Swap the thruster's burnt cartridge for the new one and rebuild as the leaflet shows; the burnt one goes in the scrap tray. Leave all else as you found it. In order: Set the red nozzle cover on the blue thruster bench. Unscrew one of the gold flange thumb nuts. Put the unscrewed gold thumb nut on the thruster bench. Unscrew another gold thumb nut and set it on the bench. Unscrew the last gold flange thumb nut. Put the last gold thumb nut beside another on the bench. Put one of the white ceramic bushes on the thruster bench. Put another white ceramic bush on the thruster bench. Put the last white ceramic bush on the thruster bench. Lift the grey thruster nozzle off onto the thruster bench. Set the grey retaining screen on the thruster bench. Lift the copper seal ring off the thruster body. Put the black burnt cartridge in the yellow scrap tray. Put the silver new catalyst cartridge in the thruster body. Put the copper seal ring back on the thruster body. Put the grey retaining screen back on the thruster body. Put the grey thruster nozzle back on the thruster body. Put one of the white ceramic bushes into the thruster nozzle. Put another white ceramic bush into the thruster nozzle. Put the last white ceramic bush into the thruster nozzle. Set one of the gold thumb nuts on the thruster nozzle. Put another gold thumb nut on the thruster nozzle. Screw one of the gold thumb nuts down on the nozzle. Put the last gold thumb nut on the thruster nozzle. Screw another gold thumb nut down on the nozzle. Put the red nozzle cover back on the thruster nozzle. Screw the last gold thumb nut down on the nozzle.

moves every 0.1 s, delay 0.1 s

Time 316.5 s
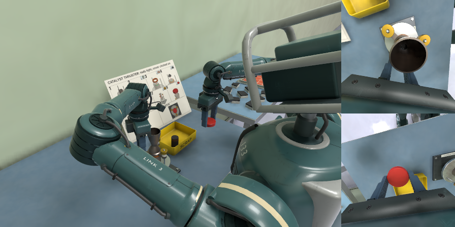C530 R539636457501600500437501422055e611583478 L474640420501600500535499407028e464574347

L517500498
L524500506e508493511
L518500511e509496515
L501500509
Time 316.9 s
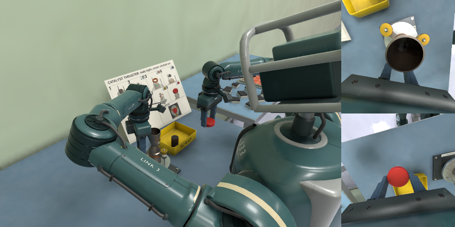C530 R539636458501600500437501422055e611583478 L477640420499600501536501407028e464573346

L483500502
L476500494
L483500490
L499500491
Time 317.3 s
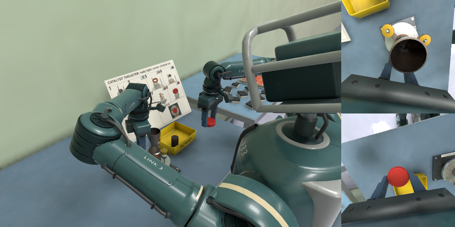C530 R539636457501600500437501422055e611583478 L473640420500600500536500407027e463574345

L517500498
L523499507
L518499511
L502500509
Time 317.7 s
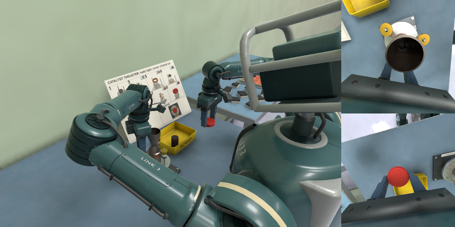C530 R539636458501600500437501422055e611583478 L478640421499600501536501407027e465573348

L483500502
L476501494
L483500490
L498500491
